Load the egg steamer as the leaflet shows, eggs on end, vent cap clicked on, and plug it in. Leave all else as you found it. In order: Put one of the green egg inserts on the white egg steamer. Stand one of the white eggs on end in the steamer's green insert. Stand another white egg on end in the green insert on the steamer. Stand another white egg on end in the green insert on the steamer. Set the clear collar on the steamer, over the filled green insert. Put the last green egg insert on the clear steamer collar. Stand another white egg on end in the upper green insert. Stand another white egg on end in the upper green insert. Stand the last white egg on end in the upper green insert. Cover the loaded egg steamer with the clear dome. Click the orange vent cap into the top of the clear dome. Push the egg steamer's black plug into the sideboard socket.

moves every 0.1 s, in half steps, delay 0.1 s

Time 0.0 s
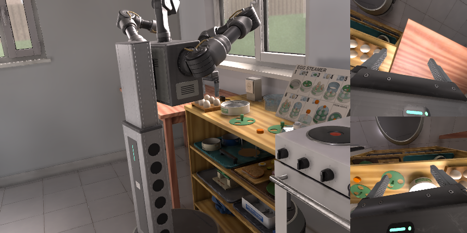C516 R540602694500600500448500586110e587508663 L482584805500600500448500586110e427493785

hold
L500496500
R500502500e500498504 L500488500e500488500
Re502496508 L500478500e500478500
Re502494511 L499472498e501472502
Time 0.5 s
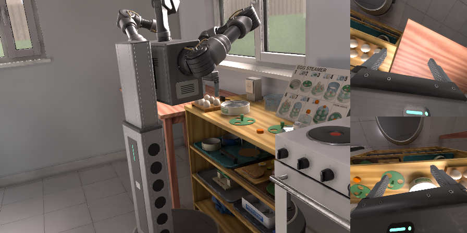C516 R540602694500600500448500586110e587508663 L482583805500600500448500586110e427492785

Re502494511 L501470497e501470502
R500498500e502494511 L502474499e501472502
Re501496506 L500482500e501482502
hold
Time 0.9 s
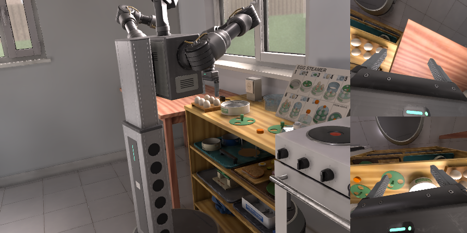C516 R540602694500600500448500586110e588507665 L482577805500600500448500586110e427486785

hold
hold
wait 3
L496502500499500498500
L490506499498502497500
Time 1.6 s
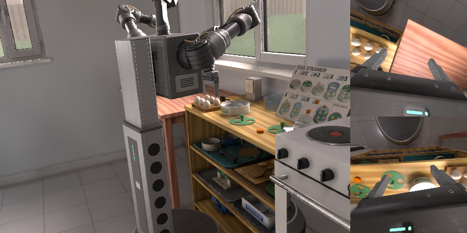C516 R540602694500600500448500586110e588507665 L482576805500600500448500586110e427485785

L487510498498502497500
R499500498 L485514497497504495500
L482520497494506494500
L481526495493506492500
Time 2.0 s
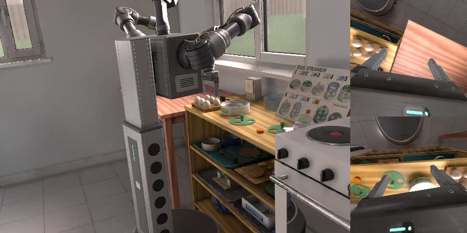C516 R540602694500600500448500586110e588507665 L479579805503600498450503586110e423488785

L482532492494508490500
L486536488494510490500e459550506
L490542483491514489500e464558510
L497546479490518487500e467566510
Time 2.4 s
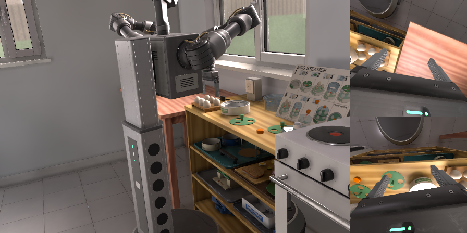C516 R540602694500600500448500586110e588507665 L476585803509599493456511589110e414497786

L505552474489520486500e470572513
L516554468491524484500e479576515
L526554461491528484500e488582519
L536556455490532483500e503586521
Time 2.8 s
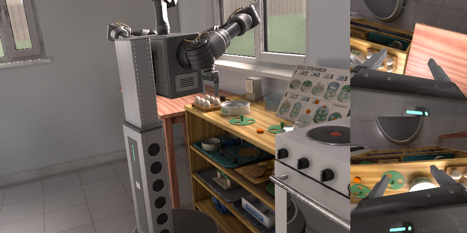C516 R540602694500600500448500586110e588507665 L477596798518597483471522593110e408512789

L545552450492536482500e510584522
L555548447493542481500e524580525
L563542442496546481500e541574529
L568536441498548480500e551568531
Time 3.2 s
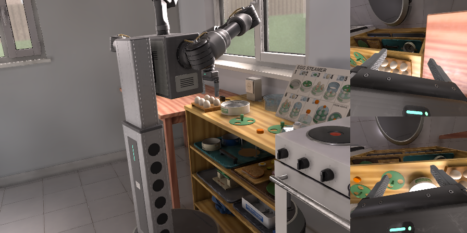C516 R540602694500600500448500586110e588507665 L486607788525593471501530596110e410530794

Re502500499 L569530440500552481500e561560529
L569522440503554482500e572546532
L573514443508560482500e583534530
L566508447510560482500e589522529
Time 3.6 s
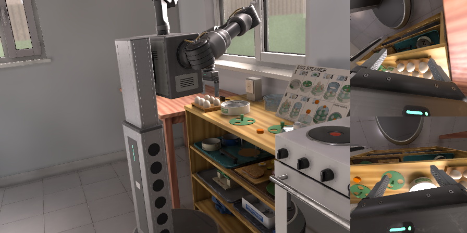C516 R540602694500600500448500586110e588507665 L500614775524589462539527588110e423543800

L559502454512558486500e589504524
L554498461515556486500e592490522
L545494471519556489500e592480518
L540492477520554491500e586470512
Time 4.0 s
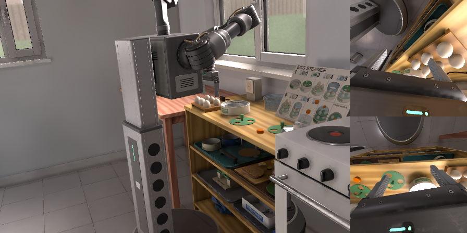C516 R540602694500600500448500586110e588507665 L513615765517590461576514564110e442545805

L533490485521552492500e582464510
L527486495522550494500e574452503
L523484503523546496500e568450497
L518484508524542497500e562446496
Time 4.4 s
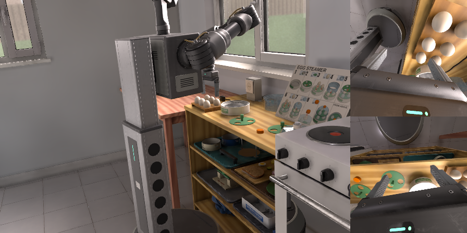C516 R540602694500600500448500586110e588507666 L521613762509595470595501531110e460537807

L514482512523538500500e556444493
L513480518523534500500e548446490
L508482518522530501500e540452488
L507482519519526500500e531454489
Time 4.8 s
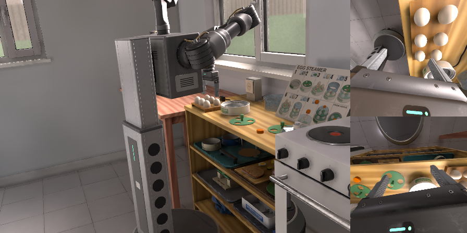C516 R540602694500600500448500586110e588507666 L524609765503599485600497502110e472526805

L504484519515520503500e527456486
L503486517513516502500e519466489
L503488512510512501500e514476492
L501492509507508500500e510484494
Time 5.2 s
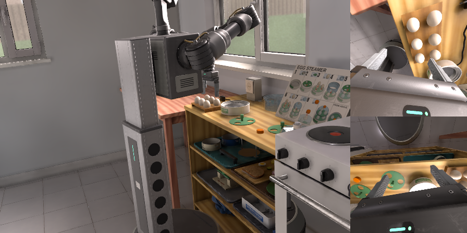C516 R540602694500600500448500586110e588507665 L525606768501600495599499487110e477517803

L500496504
L499498503501502502500
hold
hold
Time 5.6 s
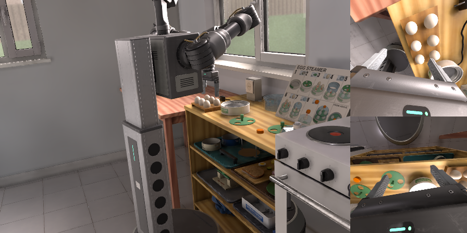C516 R540602694500600500448500586110e588507665 L525605770500600500598500482110e478514802

hold
B500500502
B500500508
B500500517
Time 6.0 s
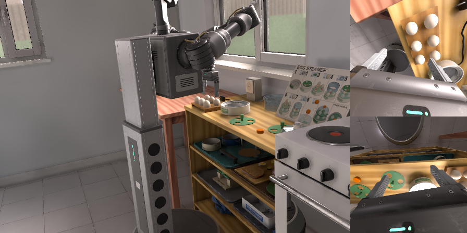C516 R540602694500600500448500585110e588507666 L525605770500600500598500482110e478514802

B500500525
B500500532
L497500499 B500500539
R498500501 L497500499 B500500544
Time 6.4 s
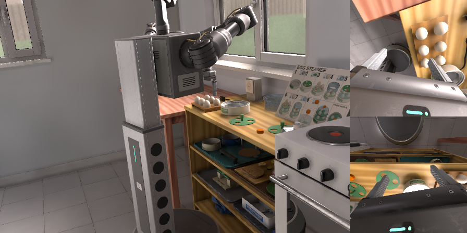C516 R536602699500600500441500581110e586507673 L515605774500600500599500490110e467514802

B500500551
B500500556
B500500563
B500500568
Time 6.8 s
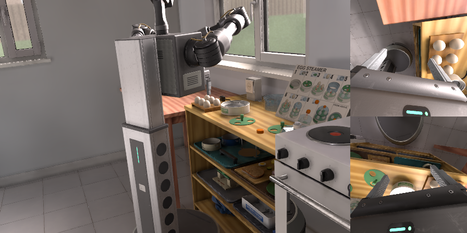C516 R527602708500600500429500570110e581507690 L494605778500600500600500506110e444514798

L497500499 B500500573
B500500576
B500500578
B500500579
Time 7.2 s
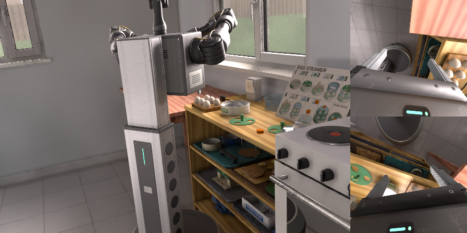C516 R512602718500600500415500553110e569507711 L464605779500600500596500528110e412515788

B500500582
B500500582
B500500582
B500500583
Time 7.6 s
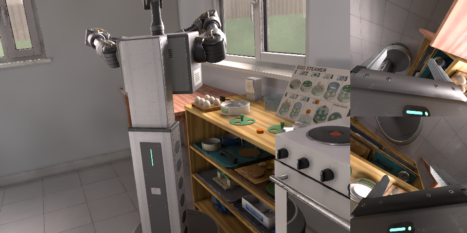C516 R493602725500600500405500530110e551507732 L432605771500600500586500551110e379515768

B500500580
B500500579
B500500576
B500500573
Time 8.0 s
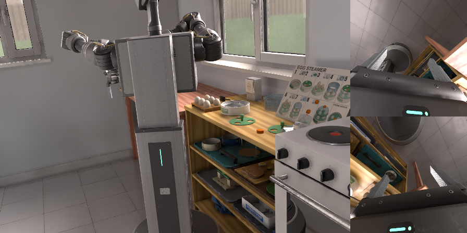C516 R476602726500600500400500509110e528507747 L406605759500600500573500568110e353515740

B500500568
B500500564
B500500559
B500500553
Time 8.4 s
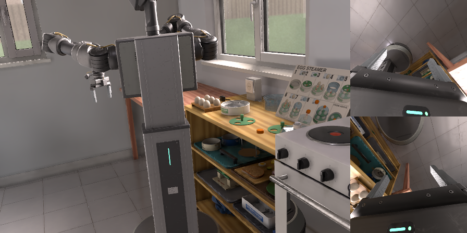C516 R458602724500600500401500485110e505507756 L382605739500600500555500583110e336515712

B500500547
L501498502 B500500540
B500500533
B500500526
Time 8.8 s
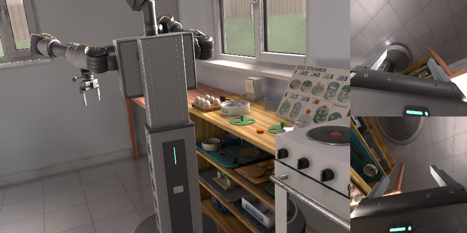C516 R447602721500600500404500472110e489507759 L370605725500600500543500590110e328514690

L503500501 B500500518
B500500510
R503500501 L504500502 B502500504
B510500501
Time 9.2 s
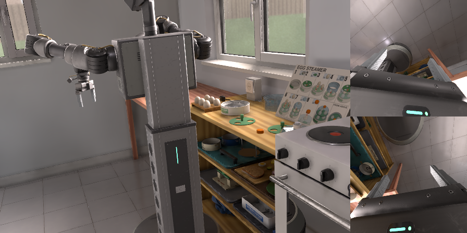C516 R444602719500600500405500467110e482507759 L367605720500600500539500592110e326514682

B524500500
L499502505500500500500 B538500500
L494506510 B548500500
B556500500
